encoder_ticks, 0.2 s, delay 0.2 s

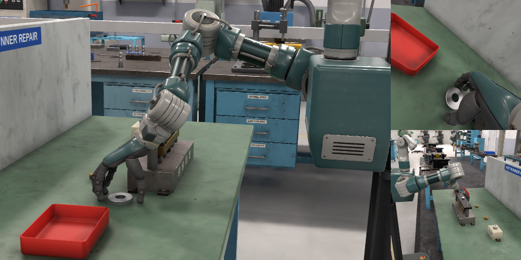R joints 109 7 -117 106 63 -68 108, 507 110 15, -1 1 -100, 100 0 -1, 75, tips 15 3 124, 21 90 125, 4 97 125, -13 91 122, -28 92 108. Torso joints 574. Base. Camera 172 1201 450, 15 -96 -24, -99 -16 2
3289,2132,715,3252,2766,1277,3277,75,15,3,124,21,90,125,4,97,125,-13,91,122,-28,92,108,574,0,0,2048

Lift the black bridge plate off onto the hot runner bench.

3356,2166,769,3265,2852,1254,3209,74,15,3,124,21,90,126,4,93,126,-13,91,122,-28,92,108,573,0,0,2048
